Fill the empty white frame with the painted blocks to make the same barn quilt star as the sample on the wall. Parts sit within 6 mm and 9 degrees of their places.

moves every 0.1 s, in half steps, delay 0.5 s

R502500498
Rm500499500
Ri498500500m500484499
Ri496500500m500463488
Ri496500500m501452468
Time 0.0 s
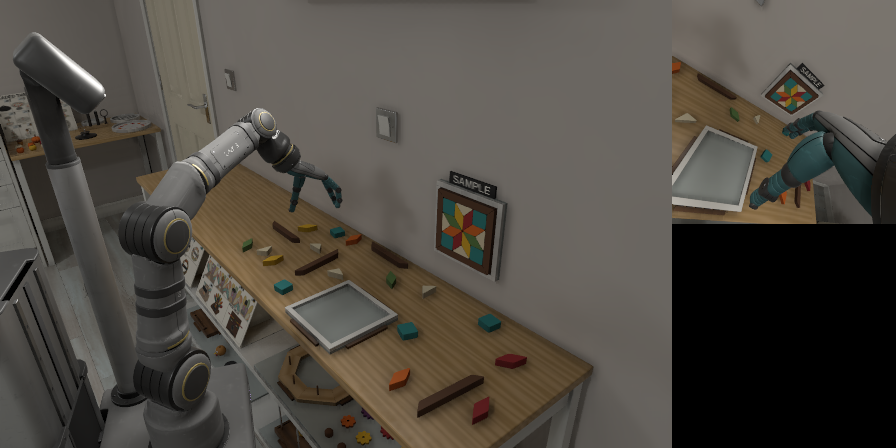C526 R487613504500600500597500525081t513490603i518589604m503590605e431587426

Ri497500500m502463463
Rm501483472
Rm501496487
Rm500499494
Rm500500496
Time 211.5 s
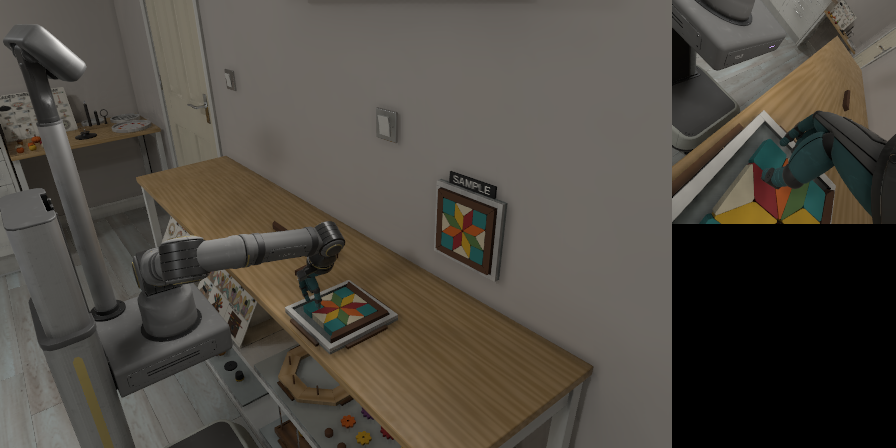C526 R481682512510599488443516580024t513514605i513564605m506537562e426621462

R505500612508492506500
R505500622508492508500
R505500626508492508500e563524560
R505500626510492508500
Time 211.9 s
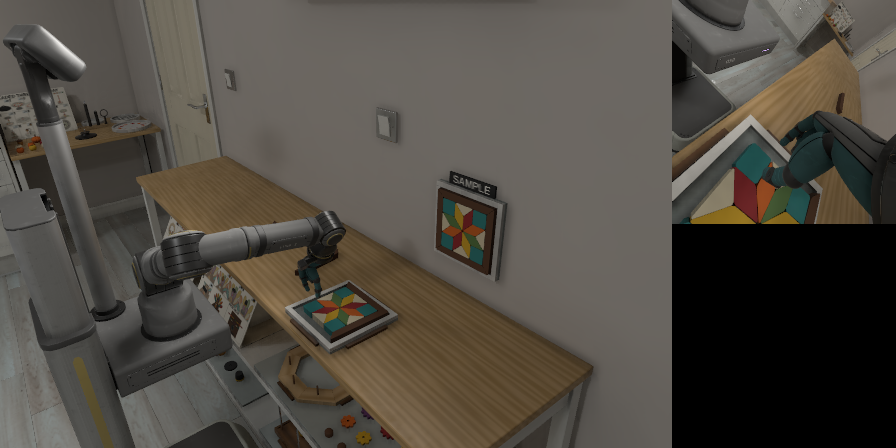C526 R481677518510599489442514580024t513514604i513565605m506537563e427619464

R505500626510492506500
R505500626510492506500
R503500620508492506500
R503502608508492506500
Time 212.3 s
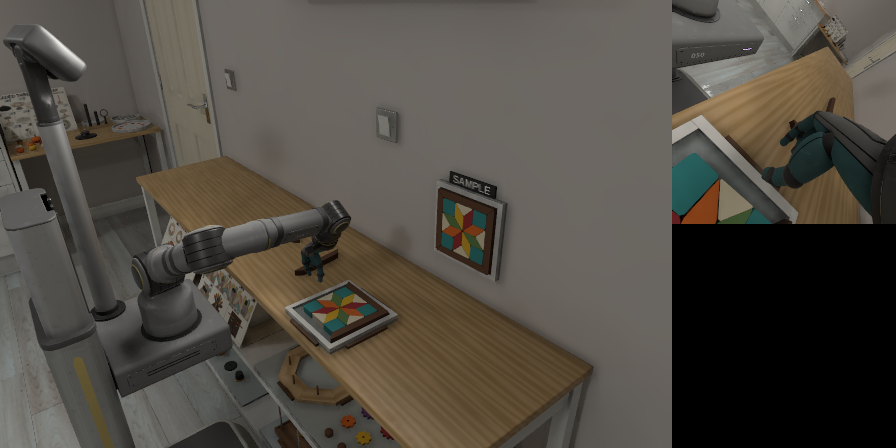C526 R481677536506600493438509578024t513514604i513565605m506537563e435621471

R502508584506494504500
R503514558506496502500
R501518532
R502518514
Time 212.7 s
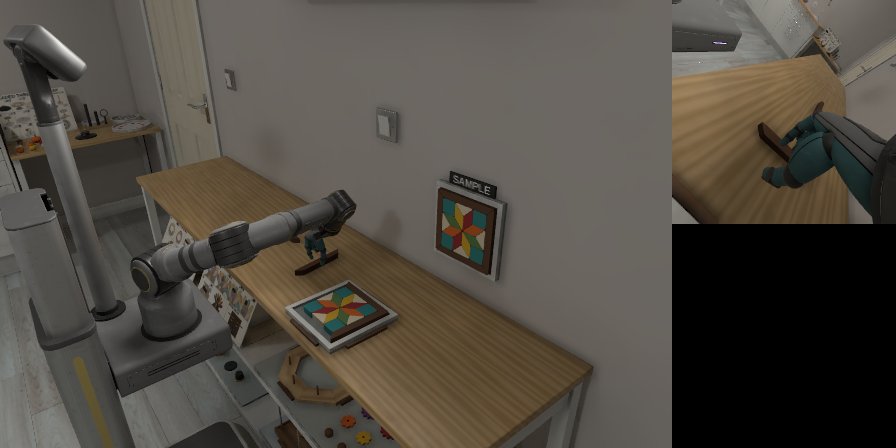C526 R482677557501600498434502575024t513514604i513565605m506537563e445625483

R500512504
R500508500
hold
hold
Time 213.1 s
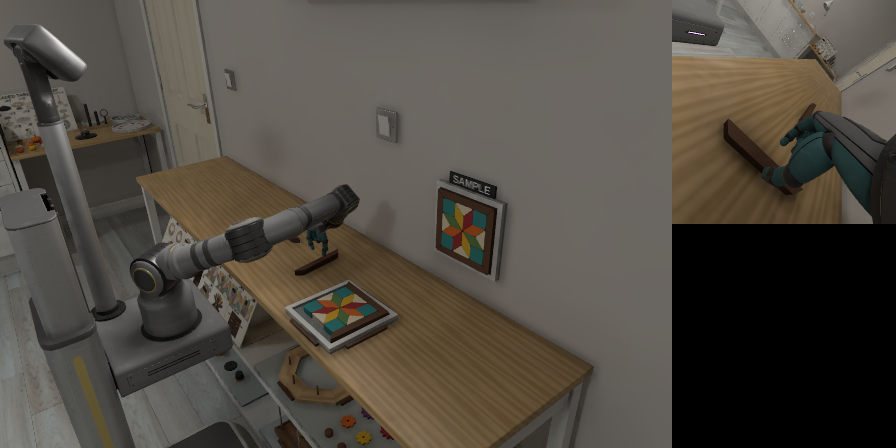C526 R482678571498600502431498573024t513514604i513565605m506537563e450629495

hold
hold
hold
R498512500500500502500t500505500i500495500
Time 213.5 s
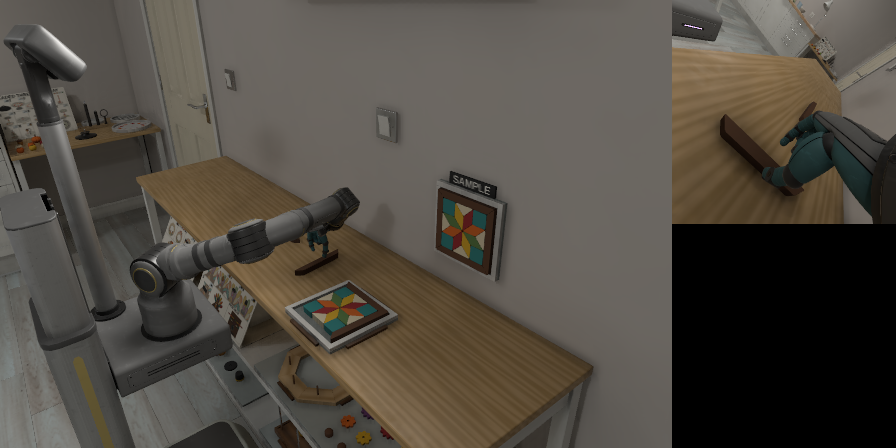C526 R482681572499600502431497573024t513514604i513565605m506537563e451630496

R498524500
R498534502i500495500
R500534500t500504500i500495500
R500526500t500503500i500495500
R500516500t500503500i500495500
Rt499504500i500495500
Ri500495500
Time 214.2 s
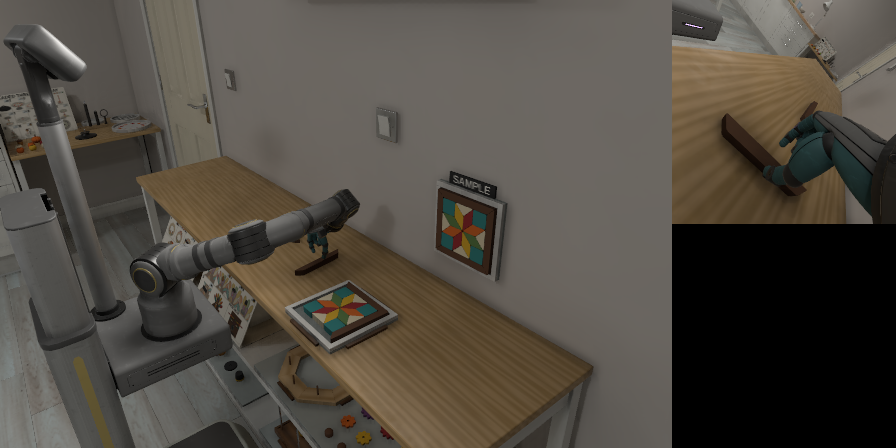C526 R482682572498600502431497573019t513517604i513561605m506537563e451631496

Rt500504500i501495500
Rt500502500i500499500
Rt501503499i501496499m500500499
Rt501507498i501492497m500500497
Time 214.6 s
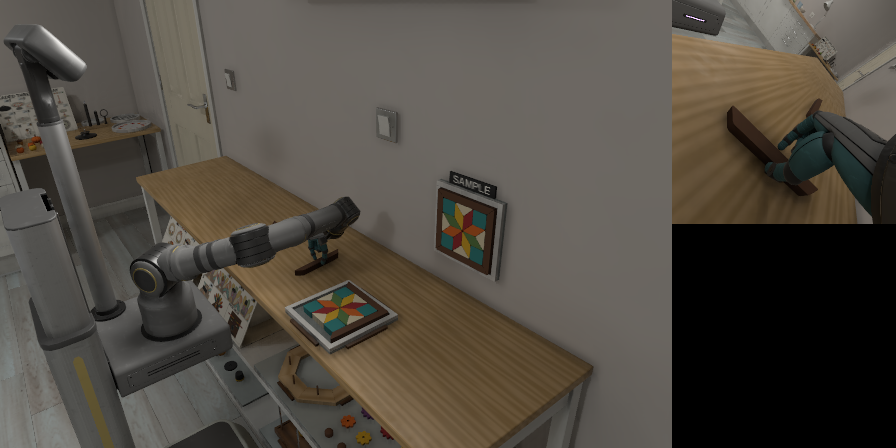C526 R482687572498600502431497573013t513521604i513556605m506537563e452633496

hold
Rt500508498i501491498m500500497
R500496500t500509498i501492498m500500497
R500486500
R500476496m500500497
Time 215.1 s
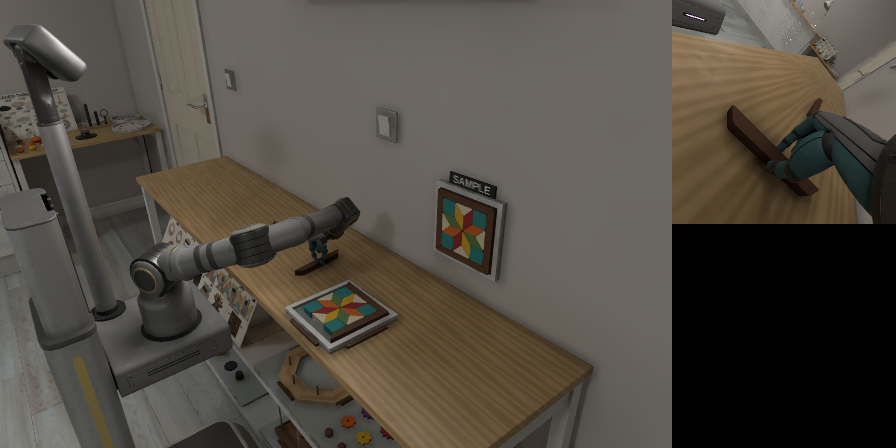C526 R482687572498600502431497573009t513524604i513553606m506537562e452633496

R500466492
R502460480500502502500
R503458464t501508498m500500498
R505462442500506500500e483486456
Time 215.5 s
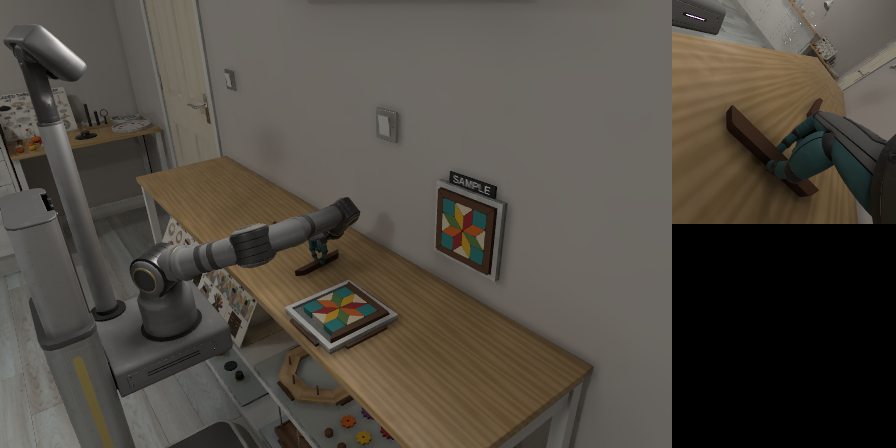C526 R482687572498600502431497573008t513524604i513551605m506537558e452633496

R506470418500506500500
R508480400500508500500m500500498
R509490388500508500500
R509496382500510500500
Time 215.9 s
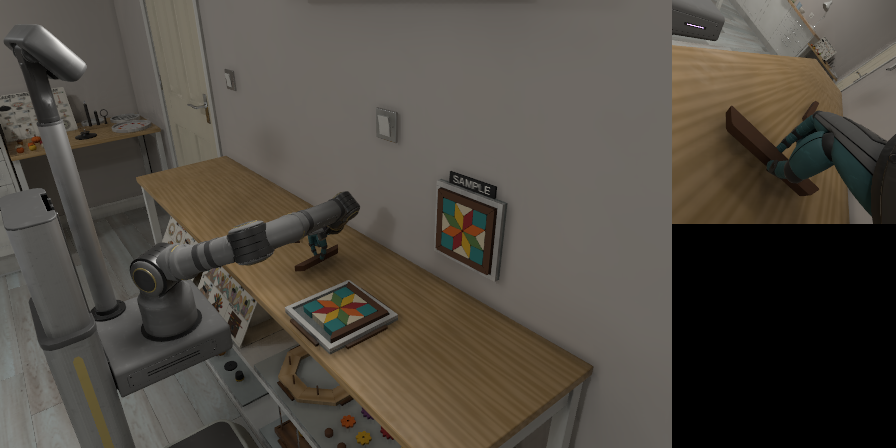C526 R482682571497600502432496573008t512524604i513551605m506537556e451630495

R509498380500510500500
R509500384500510502500
R509500392500508502500
R508502410498506502500
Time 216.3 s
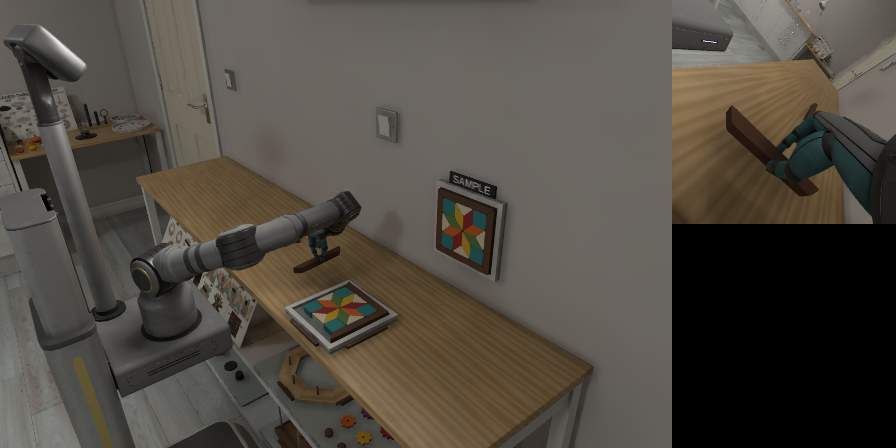C526 R483677557498600503434496575008t513524604i513551605m506537554e448628486

R506504432498506500500
R503508458
R500512480
R500512492
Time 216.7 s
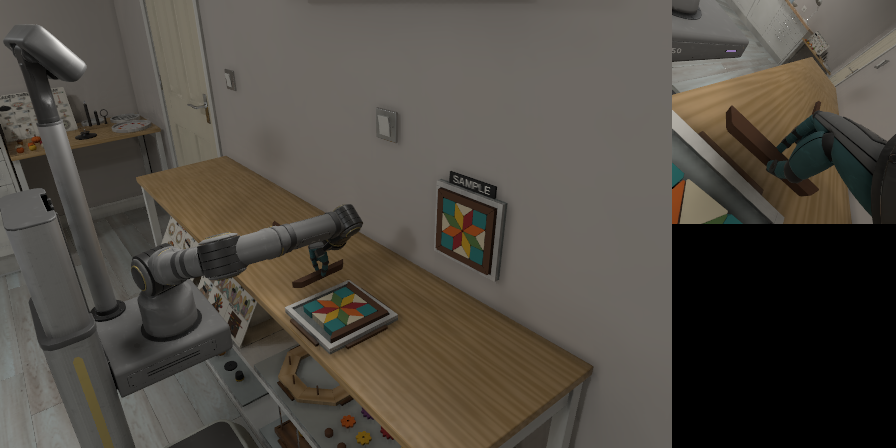C526 R485677538498600503439496579008t513524604i513551605m506537553e441626474

R500510500
hold
hold
hold
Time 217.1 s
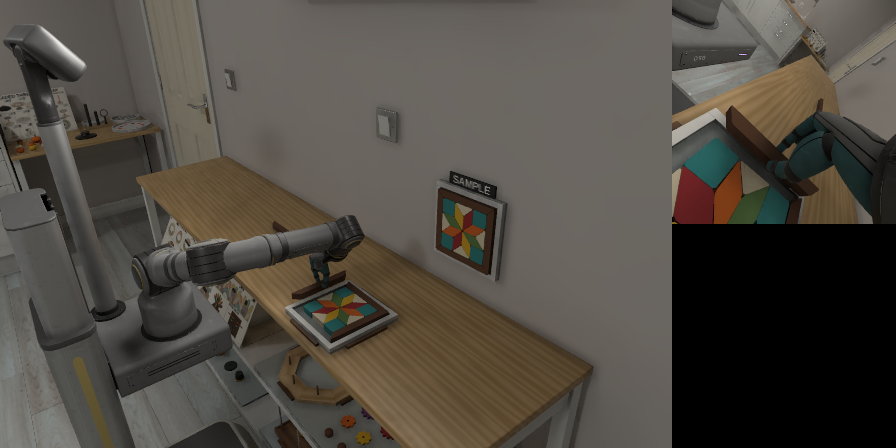C526 R486678526498600503442496581008t513524604i513551605m506537553e436626469

R502500500
hold
hold
hold
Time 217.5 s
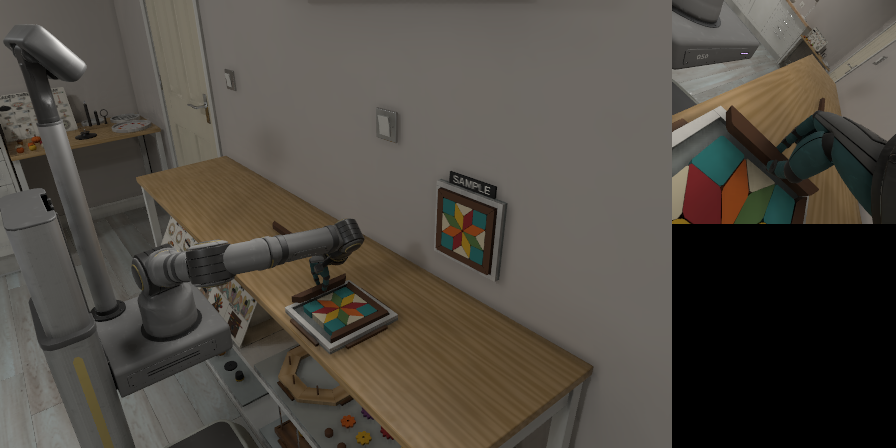C526 R486679526498600503442497581008t513524604i513551605m506537553e436627468

hold
R500502502
R500504504498502502500
R500510504
R502512502
R502514500
R502512498
R504508494
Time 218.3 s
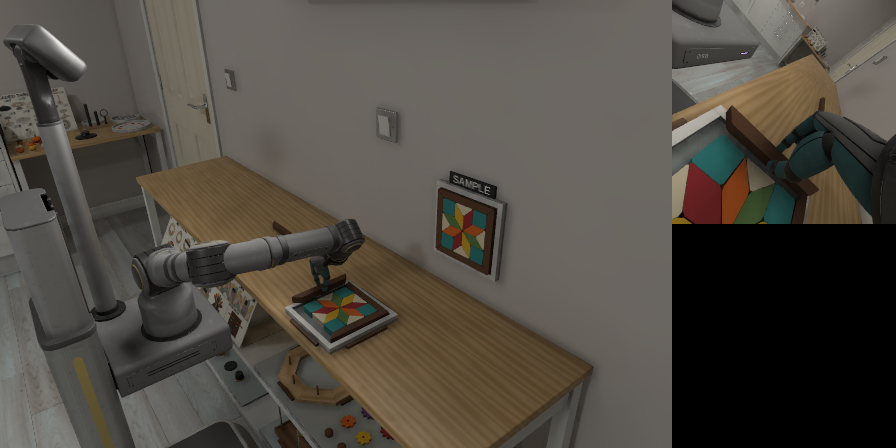C526 R486680526498600503442497581008t513524604i513551605m506537553e436627468

R504504492
R504504492e502510496
R502506496
hold
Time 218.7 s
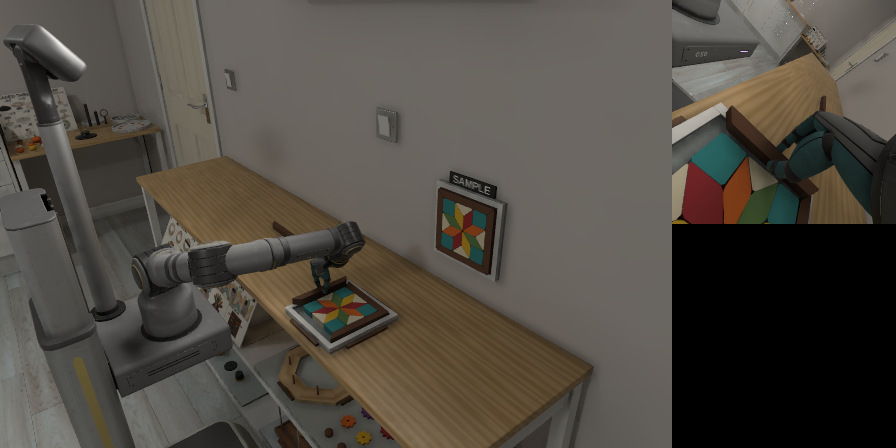C526 R486682526497600502442497582008t513524604i513551605m506537553e437628468

R502502500
hold
hold
Rt501506498i501494498
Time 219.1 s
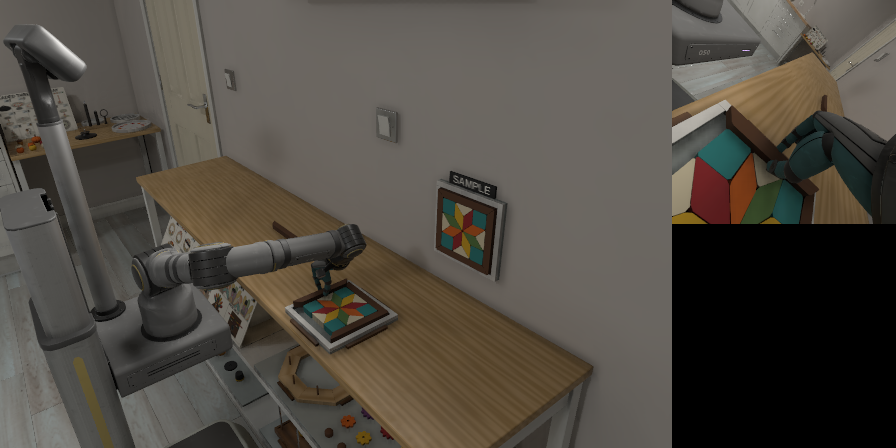C526 R486683525497600502442497582008t513524604i513551605m506537553e437628468

R500502500t500502500i500498500
Rt500499500i500501500
R500498500t500498500i500501500
R502490502t500497500i500501499
R502482502t500497500i500502499
R500474502t500494500i500507500m500500501
R500474500t500495500i500508500m500498503
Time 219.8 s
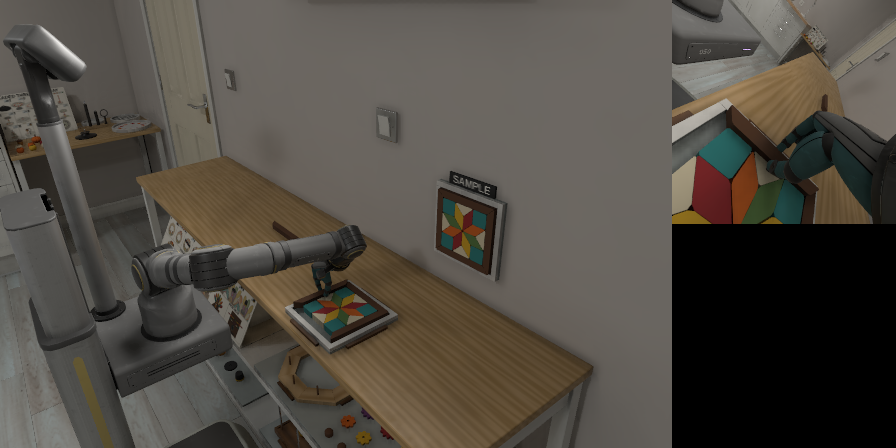C526 R487683525497600502442497582008t513524604i513552606m506537553e437629468

R500480500t500497500m500499506
R500488500m499500507
Rm499500505
Rm500501504
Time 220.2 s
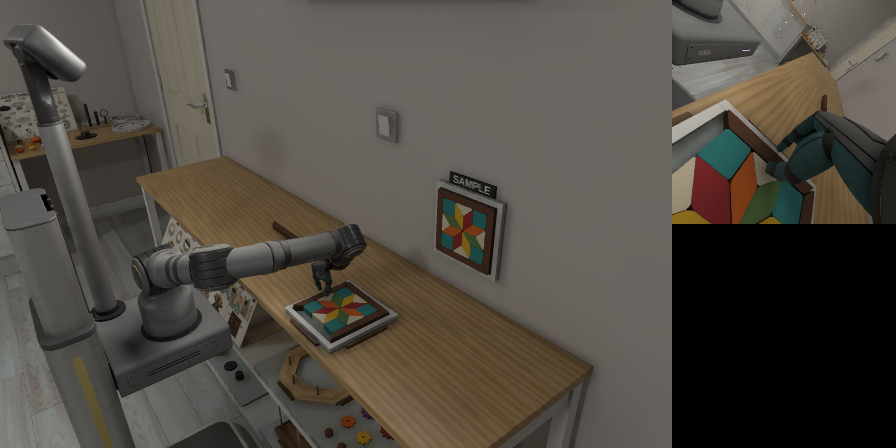C526 R487682525497600502442497582011t513522604i513554605m506537553e437629468

Rm500500502
hold
hold
R498494510500504500500t500496500i500503500
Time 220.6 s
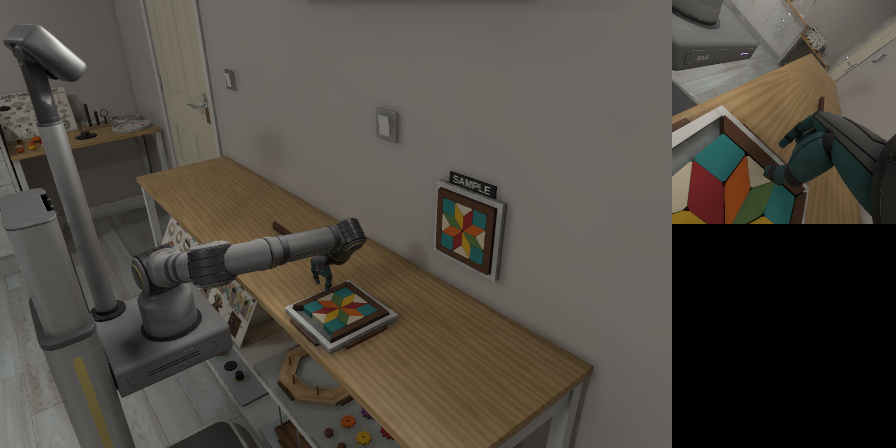C526 R487679525497600502442497582019t512517604i513561605m506536558e437627468

R493488524502510498500
R485488546502520496500t500497500
R476492565502528496500
R468496585502538496500
R464500597502544494500
R461500605504548494500
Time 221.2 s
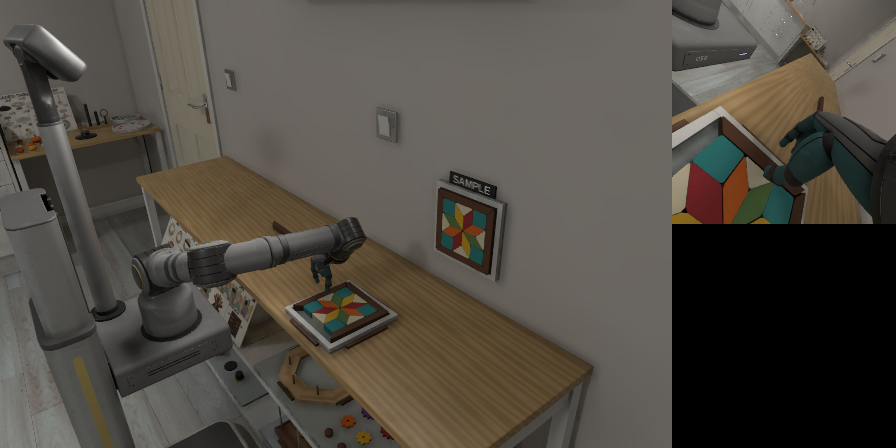C526 R486678526497600502443497582021t512516604i513563605m505536562e437627468

R461498609504548494500
R469498611504548494500
R477500617502548492500
R483500620502548492500
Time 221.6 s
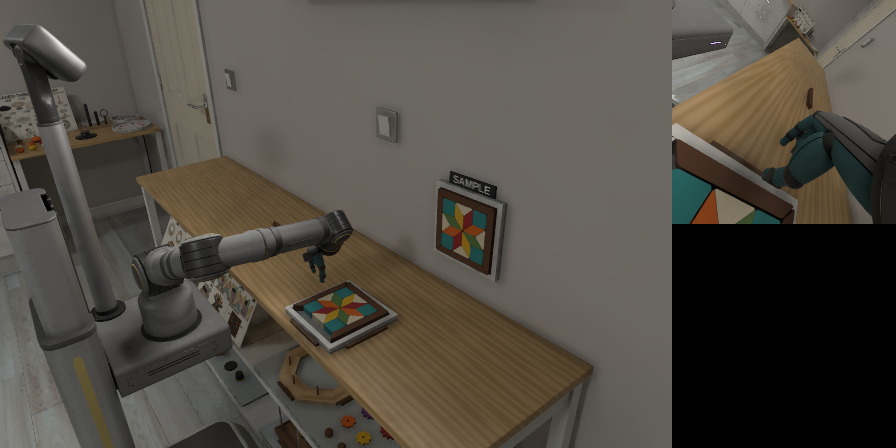C526 R482677537500600503457497590024t512514604i513565605m505536562e434623468

R483500622502550492500
R483500624500550492500
R481500628500550492500
R471500627498548492500
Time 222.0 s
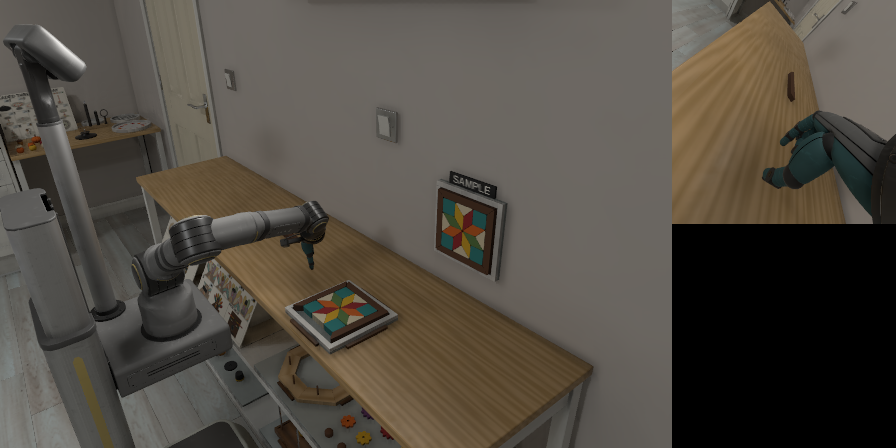C526 R477677555504600503484497599024t512514604i513565605m505536562e430615471

R461500621500548492500e438444649
R449496607500546492500e425456634
R444494595500546492500e423470614
R444492589498546492500e436486598
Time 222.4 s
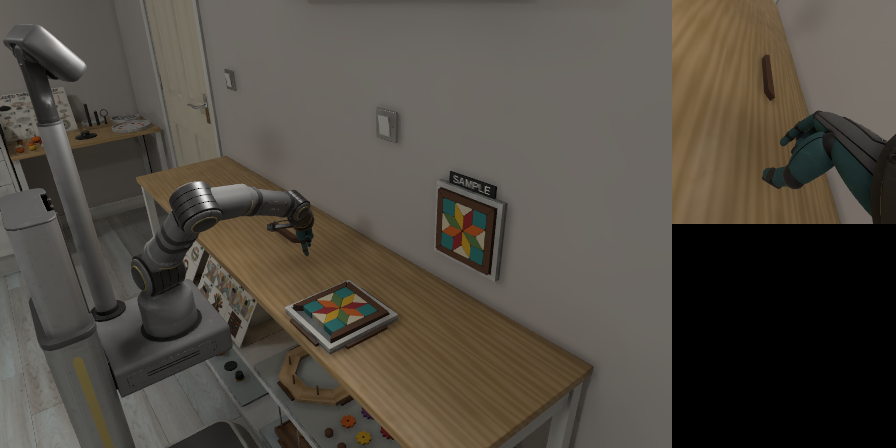C526 R474677574509600501512498599024t512514604i513565605m505536562e428603485

R446492591498548492500e456500587
R448492595498548492500
R448494597498550490500
R454496595496546490500
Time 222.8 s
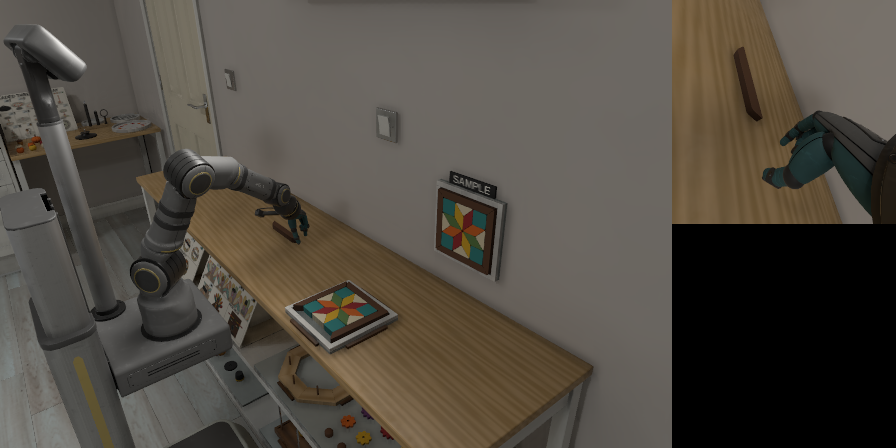C526 R467678594512599497538498592024t512514604i513565605m505536562e420594509

R462498591496544492500
R472506573496534496500
R481514554498526498500
R489518530
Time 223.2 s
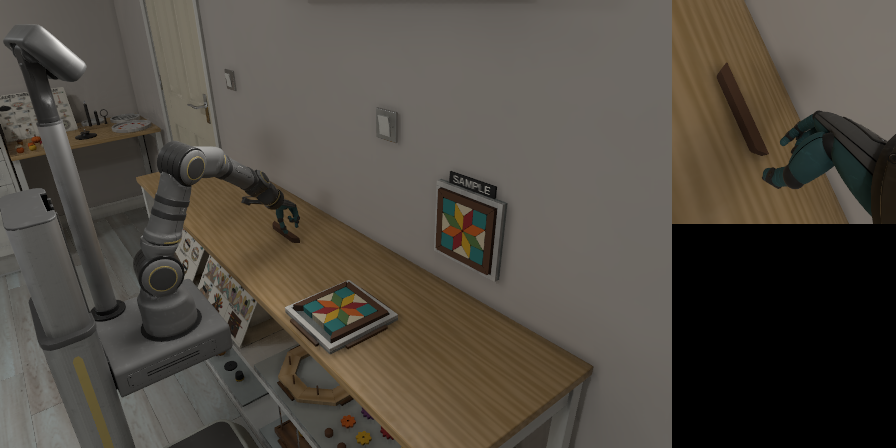C526 R457677608514599492561498579024t512514604i513565605m505536562e411593525

R496518514500506498500
R500514504
R500508500
hold
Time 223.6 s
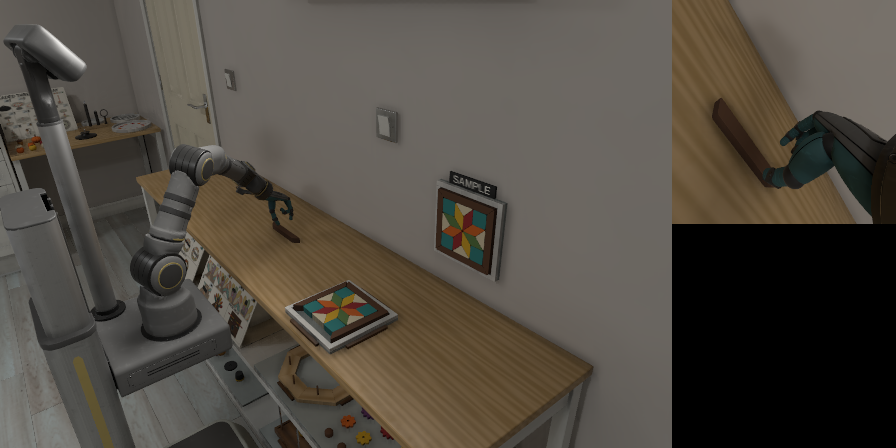C526 R451677623515598486578497562024t512514604i513565605m505536562e412599539

hold
R502500498
hold
hold
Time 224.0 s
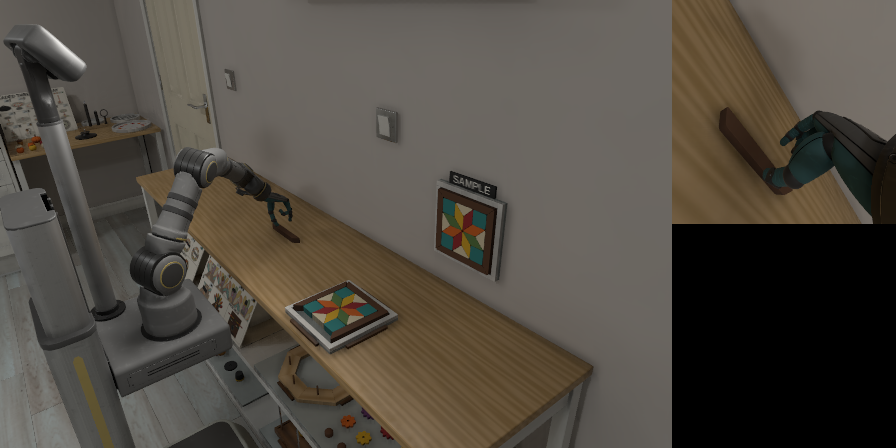C526 R450680625515598485581497559024t512514604i513565605m505536562e412602544

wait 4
R500512496t501505500i500496500
R500526496502502500500
R500534496t500505500i500496500
R502534498t500504500i500496500
R502524498t500504500i500496500
R500516500i500496500
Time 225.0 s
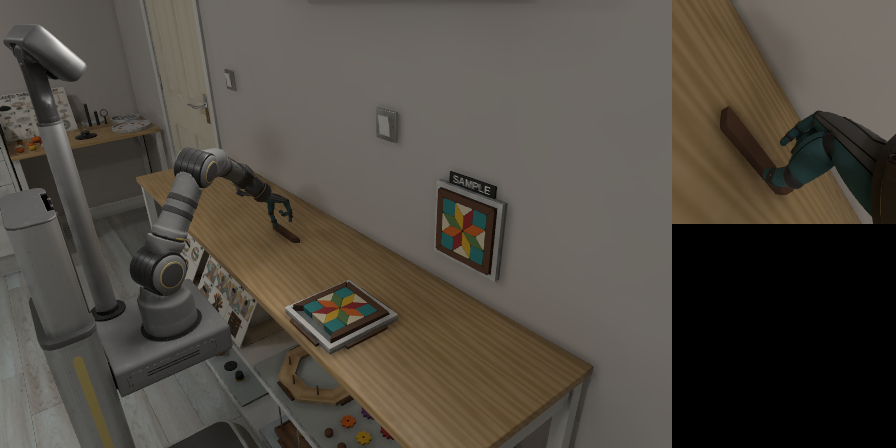C526 R450681625515598485581497559024t512514604i513565605m505536562e412602544

R500508500t500504500i500496500
Rt500504500i500496500
Rt500504500i500496500
Rt500504500i500496500
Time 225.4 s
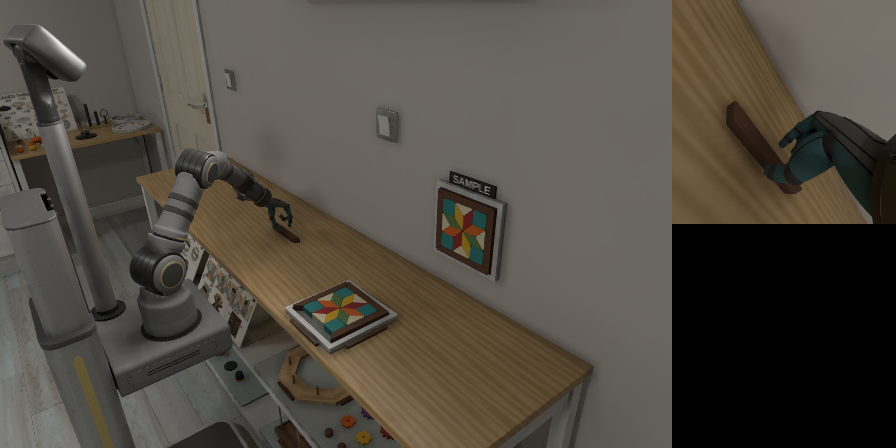C526 R450685625515598485581496558016t513519604i513560605m505536562e413603545

Rt500499500i500495500
Rt500503499i500497499
Rt500507498i501493498m500500498
Rt501509498m500500497
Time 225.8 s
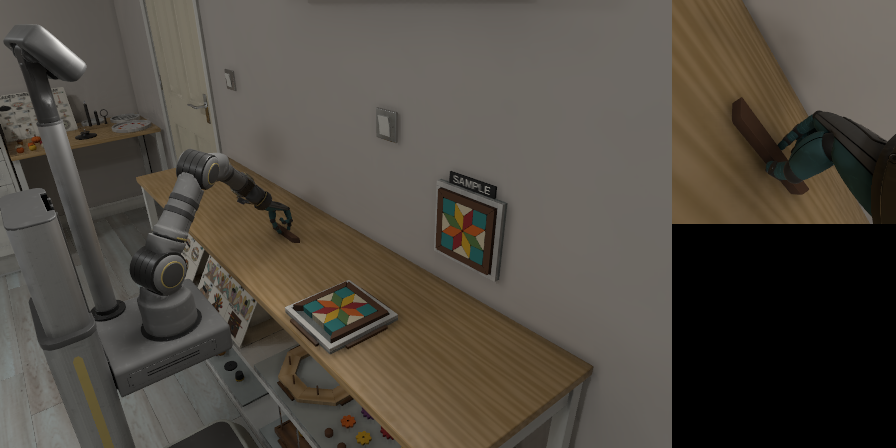C526 R450688625515598485581496558010t513524604i513556605m505536562e413604546

R502494498t501509498i501493498
R502486498m500500497
R502474496500502500500m500500497
R502466492500504500500
R504460480500514500500
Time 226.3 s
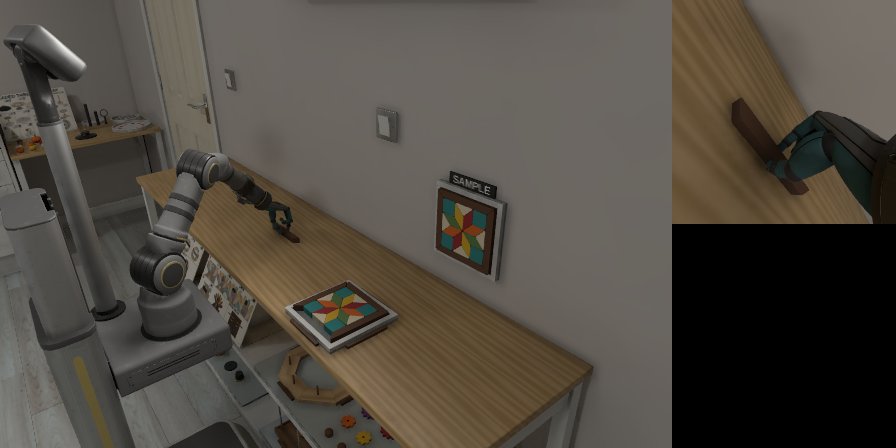C526 R450688625515598485581496558007t513525604i513553605m505536561e413604546

R509456464500526500500t500508498m500500497
R515460440500542500500
R522468416500558500500
R526478399500570500500m500501498
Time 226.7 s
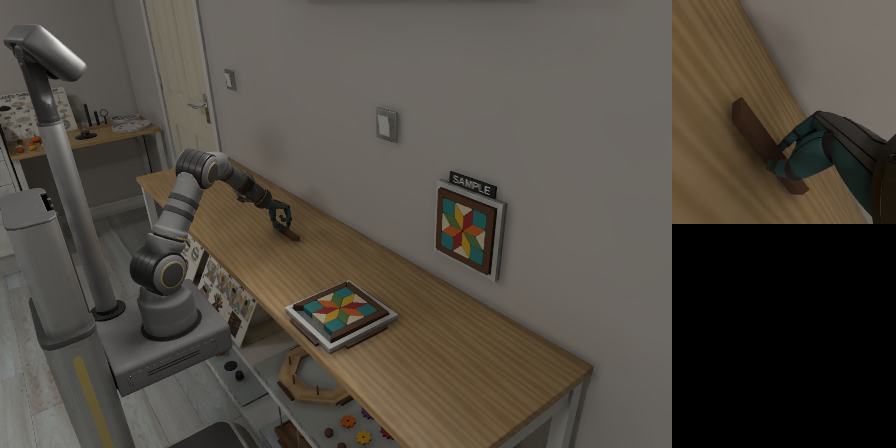C526 R450685625515598485581496558007t513526604i513553605m505536558e413604546

R529488387498580502500
R531494381498584500500
R533498377498586500500
R533500375498586500500
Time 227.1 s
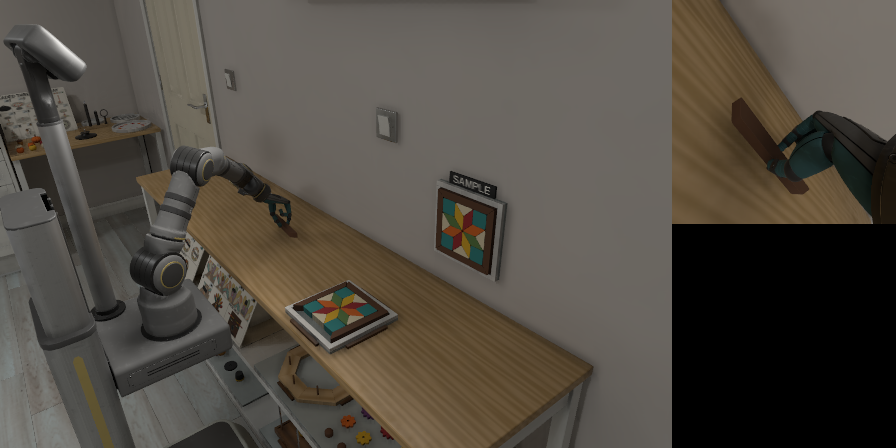C526 R451679618513598483590496544007t513526604i513553605m505536555e411601542

R533500375500588500500
R531500375498588500500e517496478
R531500375498588500500
R531498375498586500500
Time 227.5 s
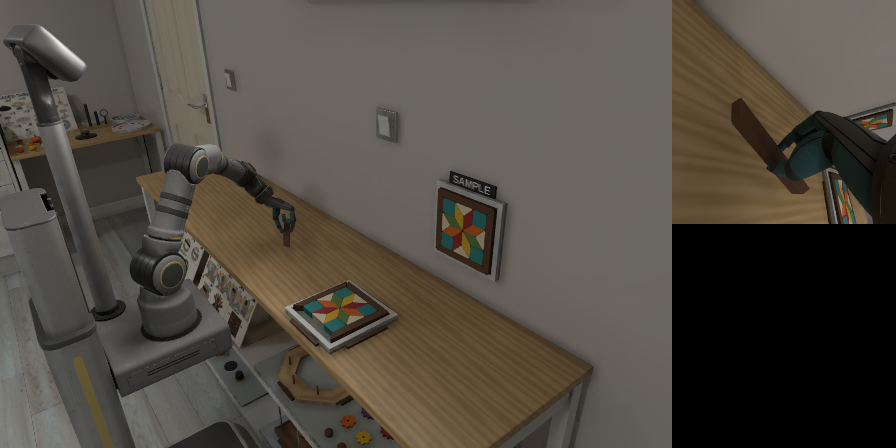C526 R456677600504598480600496501007t513526604i513553605m505537553e409598538

R531498375500586500500
R531498375500586500500
R531500373498586502500
R531500375498586502500
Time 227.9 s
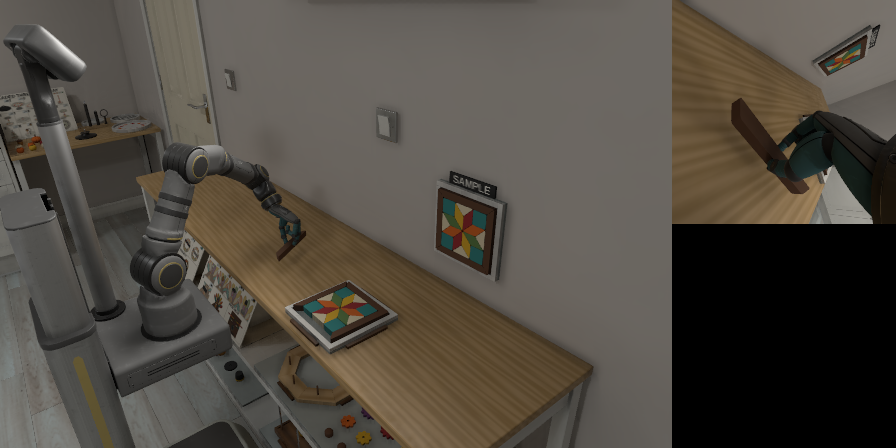C526 R461677580494598481588496453007t513526604i513553605m505537553e410596535

R531500375498586502500
R531500375500586500500
R529500375500586500500
R529498375500586500500
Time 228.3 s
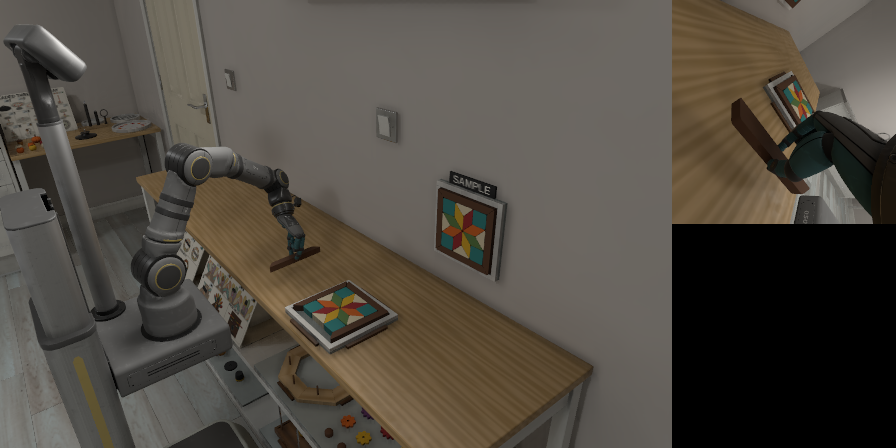C526 R466677559485598486555497417007t513526604i513553605m505537553e413595531

R529498375498586500500
R529498375498586500500
R527500375498584500500
R525500381500580500500
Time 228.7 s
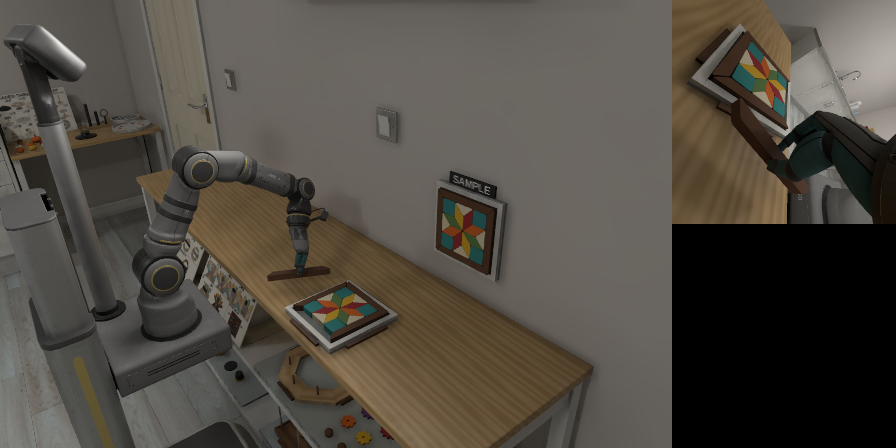C526 R471677539480598495509497400007t513526604i513553605m505537553e418596527

R525500389500576500500e549526455
R520502406500564500500
R516506428500548500500
R509510454500530500500
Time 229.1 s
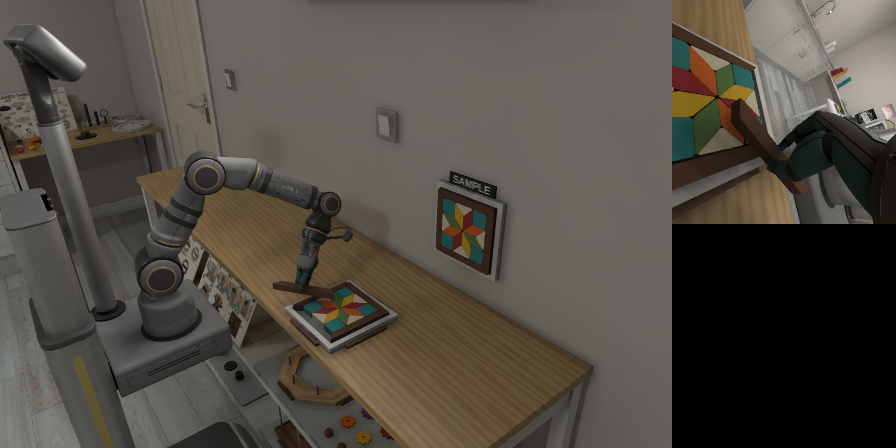C526 R476677518480598505460496409007t513526604i513553605m505537553e424598523

R505514478
R502514492
Rt502508498
R500504500
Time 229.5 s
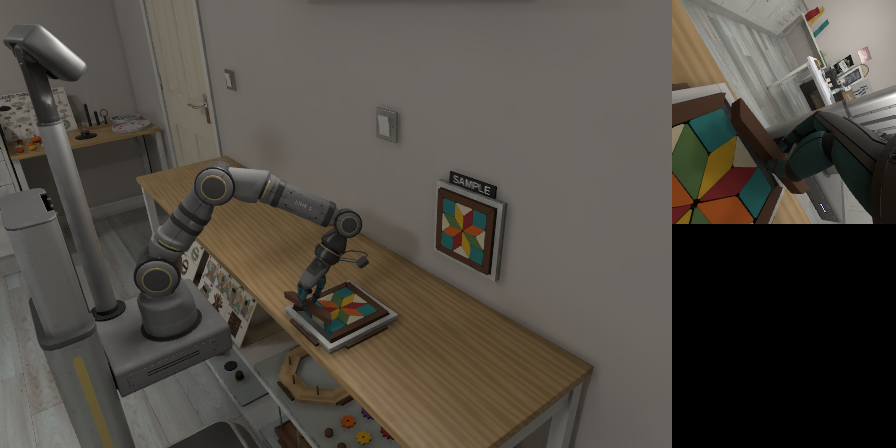C526 R480677501483598513426496433007t513526604i513553605m505537553e432602516

hold
hold
hold
hold
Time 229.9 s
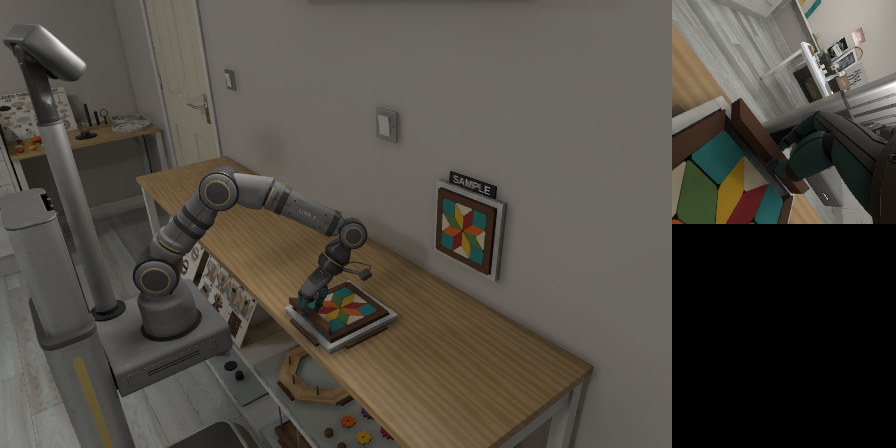C526 R481679496485598515419496441007t513526604i513553605m505537553e435605513

hold
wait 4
R500500502
hold
hold
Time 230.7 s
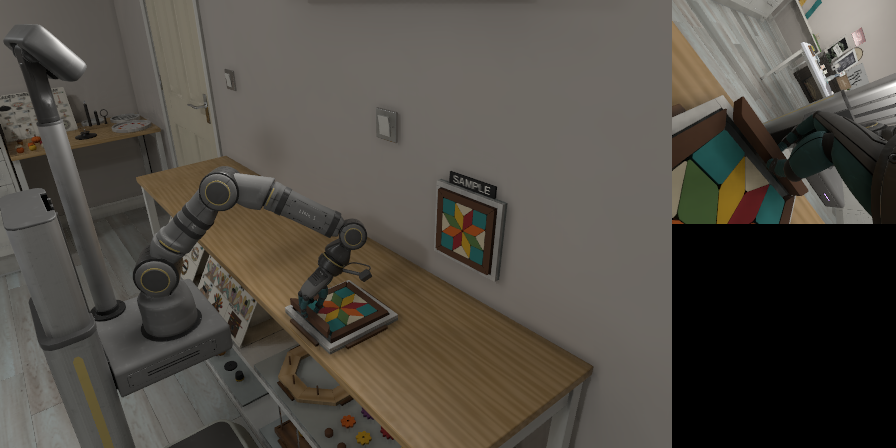C526 R481679496485598515420496441007t514526604i513553605m505537553e435605514

R500504502500500498500
R498508502502498498500
R498512502
R500514500502498498500t500508498
R502514500
R504512502
R508508506
R512504508
R512502508
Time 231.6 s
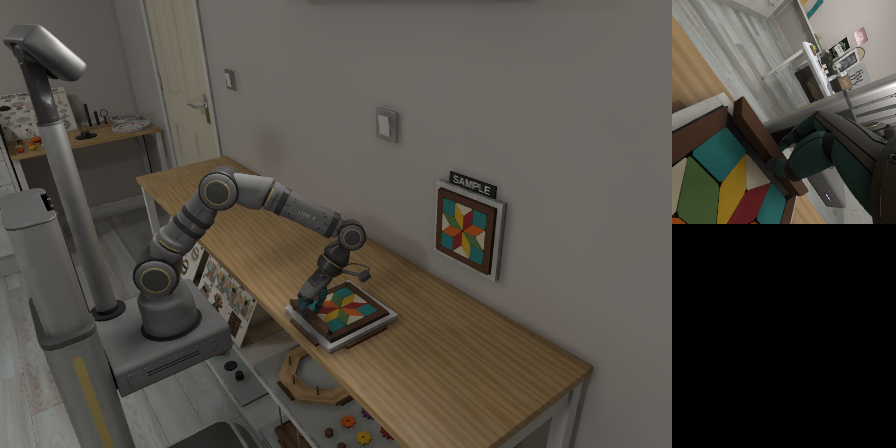C526 R481681497485598515420497440007t514526604i513553605m505537553e435604514

R508504504
hold
hold
hold
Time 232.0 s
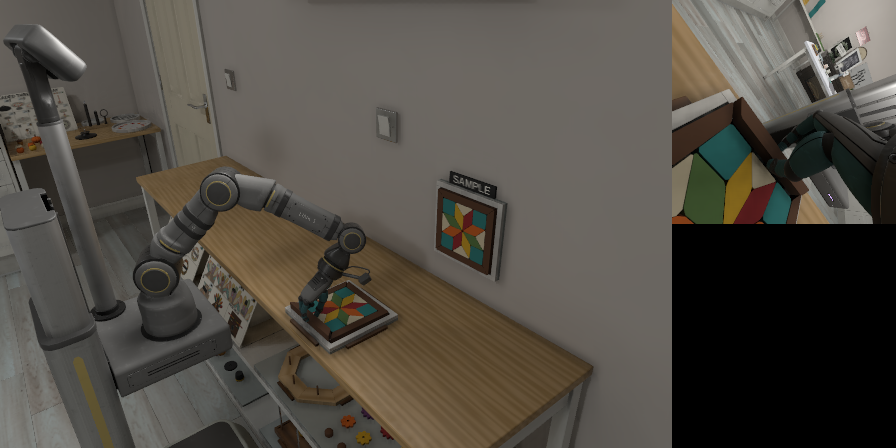C526 R481683497486598516420498440007t513526604i513553605m505537553e436605514

Rt500504499i500496499
R500504502t501500500i500499500
Rt500499500i500501500
R500500502t500498500i500501500
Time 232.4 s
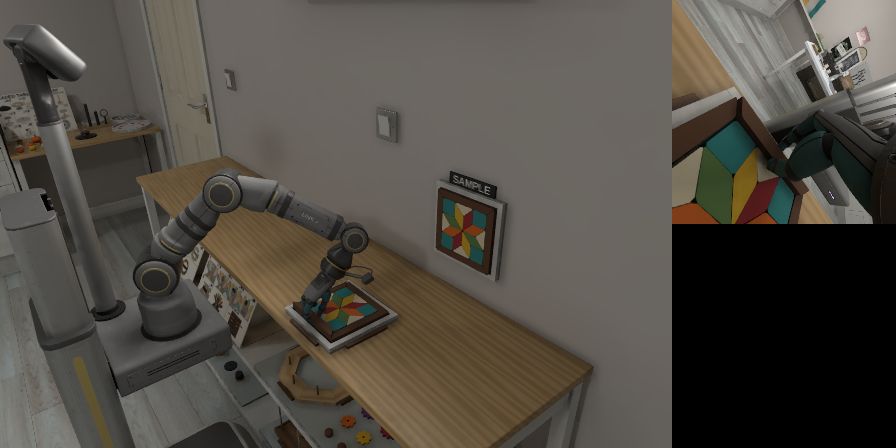C526 R483683498486598516420498440007t513526604i513553605m505537553e437606514

R500492500t500497500i500502500
R500482500t500496500i500502499
R500474500t500492500i500506499m500500502
R500472500t500494500i500505500m500500505
R500480500m500500506
